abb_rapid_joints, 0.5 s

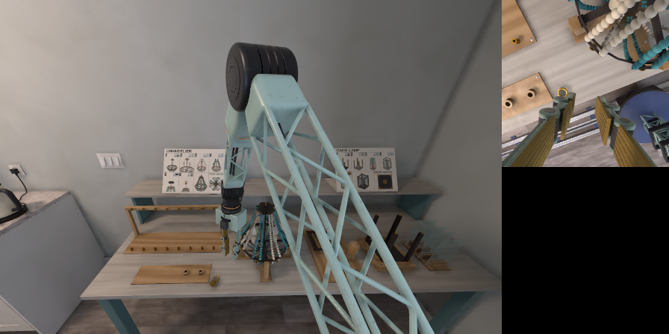R joints -23 42 112 11 33 -135, 636 301 186, -14 5 -99, -51 -86 3, 38. Torso joints 192. Base. Camera 72 208 907, 91 -1 -42, -1 -100 0
MoveAbsJ [-23.5,42.2,112.1,10.8,32.8,-135.4], vmax, fine, tool0;
g_MoveTo 38.0;
Set_torso [192.2];
Set_base [0.0,0.0,0.0];

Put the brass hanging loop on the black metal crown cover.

MoveAbsJ [-22.6,54.2,105.0,33.3,39.2,-151.8], vmax, fine, tool0;
Set_base [0.0,0.1,0.0];
